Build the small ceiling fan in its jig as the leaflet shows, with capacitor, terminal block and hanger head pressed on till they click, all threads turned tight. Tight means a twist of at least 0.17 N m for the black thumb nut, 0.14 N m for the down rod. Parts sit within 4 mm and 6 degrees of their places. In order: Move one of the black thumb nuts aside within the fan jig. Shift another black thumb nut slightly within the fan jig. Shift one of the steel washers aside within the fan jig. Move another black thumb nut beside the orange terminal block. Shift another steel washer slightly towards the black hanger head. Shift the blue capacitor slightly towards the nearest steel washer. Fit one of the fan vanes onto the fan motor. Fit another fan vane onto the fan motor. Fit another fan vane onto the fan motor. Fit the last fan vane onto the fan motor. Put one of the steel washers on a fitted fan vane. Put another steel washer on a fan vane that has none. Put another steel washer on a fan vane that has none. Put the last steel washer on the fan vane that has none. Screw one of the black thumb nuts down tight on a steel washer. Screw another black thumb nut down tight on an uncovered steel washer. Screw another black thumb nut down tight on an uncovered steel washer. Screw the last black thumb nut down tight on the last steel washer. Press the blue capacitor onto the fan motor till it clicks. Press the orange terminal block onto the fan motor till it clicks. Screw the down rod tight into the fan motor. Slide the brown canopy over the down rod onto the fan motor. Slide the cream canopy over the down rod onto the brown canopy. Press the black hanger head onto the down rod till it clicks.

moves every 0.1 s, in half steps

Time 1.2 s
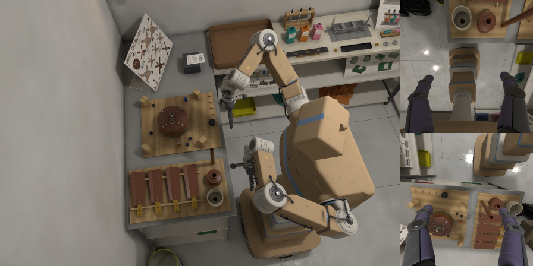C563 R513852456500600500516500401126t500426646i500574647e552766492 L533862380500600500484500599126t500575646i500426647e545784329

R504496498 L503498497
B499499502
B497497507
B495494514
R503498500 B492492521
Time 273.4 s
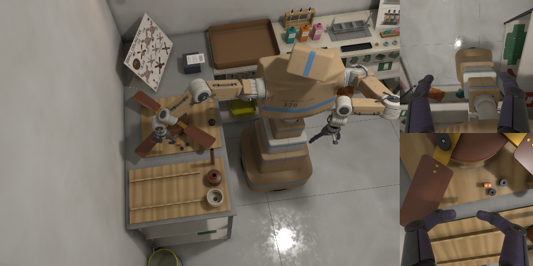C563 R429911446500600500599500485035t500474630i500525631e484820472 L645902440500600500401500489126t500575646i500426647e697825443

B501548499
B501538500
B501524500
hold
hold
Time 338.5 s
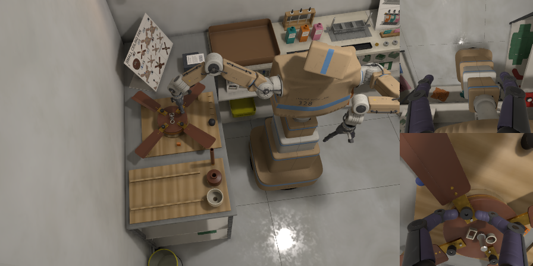C563 R444918506500600500549500413028t500477630i500522631e498821510 L661902441500600500401500489126t500575646i500426647e713824444

R502496501499384502500
R502496501500384500500
R502496501500380500500
R503498503500384500500
R503498503499382502500
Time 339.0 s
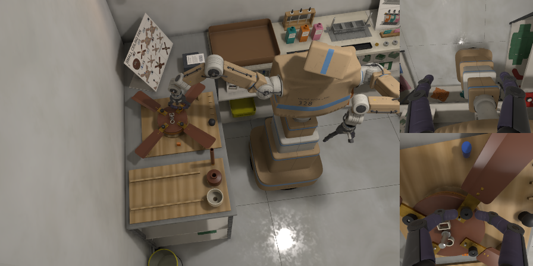C563 R444918506500600500600500504028t500477630i500522631e498818504 L661902441500600500401500489126t500575646i500426647e713824444

R502496501499384502500
R502496504500382500500
R502498504500382500500
R502498501499384502500
R502496501499384502500
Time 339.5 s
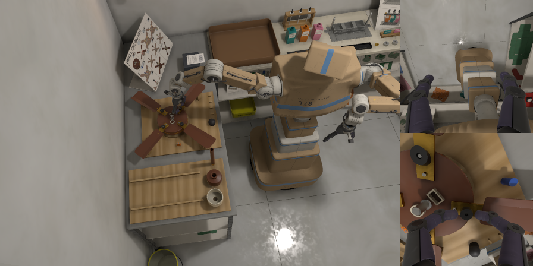C563 R444918506500600500542500591028t500477630i500522631e498818498 L661902441500600500401500489126t500575646i500426647e713824444

R503496503500384500500
R502496501500382500500
R500498503498380499500
R502498504498384499500
R503498503500382500500
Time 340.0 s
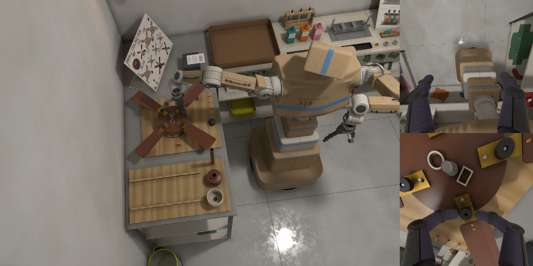C563 R444918506500600500438500578028t500477630i500522631e496821492 L661902441500600500401500489126t500575646i500426647e713824444

R502496501499384502500
R503498503500384500500
R502498501500386500500
R502500501498414499500
R503500503498444499500
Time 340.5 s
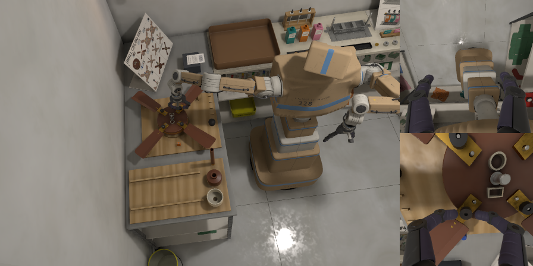C563 R444918506500600500400500496028t500477630i500522631e494827488 L661902441500600500401500489126t500575646i500426647e713824444

R503500503497472500500
R503498503500492500500
hold
R502496501500500500500
hold
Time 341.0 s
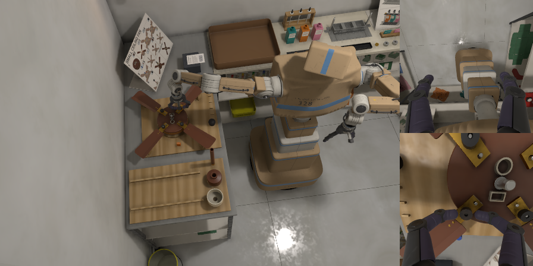C563 R444918506500600500401500488028t500477630i500522631e493828487 L661902441500600500401500489126t500575646i500426647e713824444

Rt500505500i500495500
R503498503500504500500
R503498503500508500500i500495500
R502496501500516500500t500503500i500495500
R502496501499526502500t500497500i500497500
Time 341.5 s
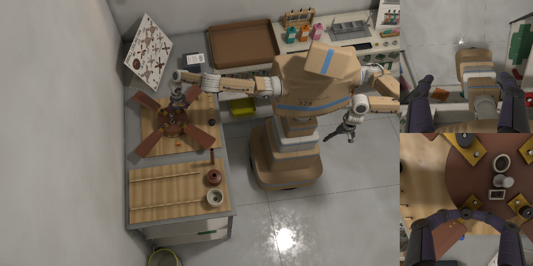C563 R444918506500600500400500497019t500482631i500517631e494827488 L661902441500600500401500489126t500575646i500426647e713824444

R502498501499548502500t500503497i500491495
R502498501500572500500t500510493i500483489
R503496503500596500500t500515491i500478484
R504494501500610500500i500479486
R503494503500614500500t500515492i500477486
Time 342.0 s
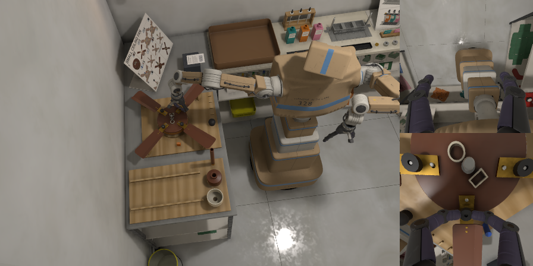C563 R444918506500600500428501570016t500483629i500515630e495823490 L661902441500600500401500489126t500575646i500426647e713825444

R502494501500616500500
R502494501502618501500
R502494501502620501500
R502494501500620500500
R502494501500616500500
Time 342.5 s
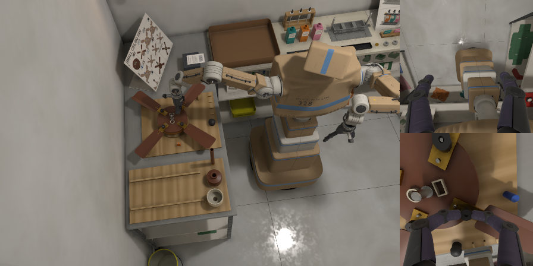C563 R444918506500600499529501596015t500483629i500515630e497819496 L661902441500600500401500489126t500575646i500426647e713825444

R502494501502616501500
R502494501502620501500
R502494501500618500500
R502494501500618500500
R502494501500616500500
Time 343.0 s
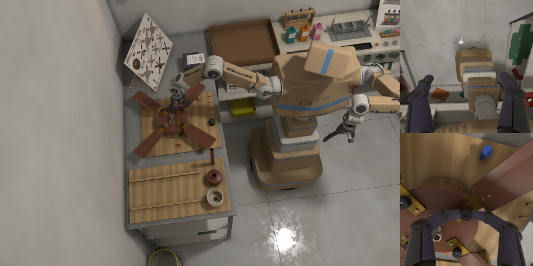C563 R444918506500600500599500516015t500483629i500515630e498818503 L661902441500600500401500489126t500575646i500426647e713825444

R502494501500616500500
R502494501500616500500
R502494501500620500500
R502494501498620499500
R502494501498618499500
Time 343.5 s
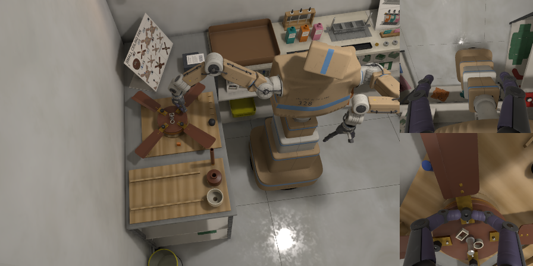C563 R444918506500600500560500420015t500483629i500515631e498820509 L661902441500600500401500489126t500575646i500426647e713825444

R500494503498616499500
R500494503500618500500e494516510
R502494501500616500500
R502494501500618500500
R502494501498618499500
